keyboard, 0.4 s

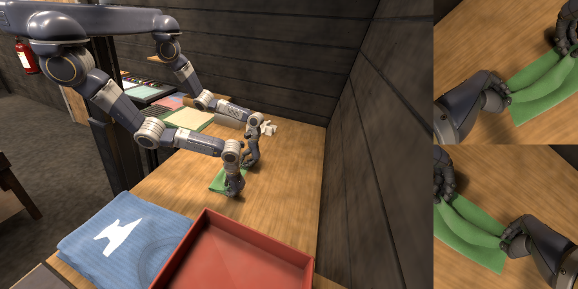R 83 638 627, -42 83 36, 80 53 -29, 4, tips 16 39 123, 21 58 125, 4 59 125, -12 57 122, -28 59 109. L 167 639 794, -54 83 13, -70 -53 48, 3, tips 16 -40 123, 21 -58 125, 4 -58 125, -12 -55 121, -28 -57 109. Base. Camera 1469, 3 55 83, 100 -5 0

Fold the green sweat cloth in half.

R> d18 f2 s8 k6 l12 z19 thumb -1 -10 2 index 0 7 1 middle 0 5 0 ring 0 6 0 little 0 7 0 L> d18 f2 s9 k6 l12 z19 thumb -1 11 1 index 0 -7 0 middle 0 -5 0 ring 0 -7 0 little 0 -8 0
